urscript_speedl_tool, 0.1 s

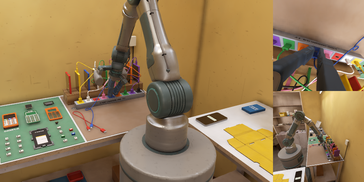R -125 567 1298, -22 94 24, -86 -7 -50, 14. Base. Camera 622, 1 39 92, 100 -3 0

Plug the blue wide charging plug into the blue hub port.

speedl(in_tool([0.009, -0.006, 0.027, 0.00, 0.00, 0.00]), a=5)
rq_move(255)
set_base([0.000, 0.000, 0.00])
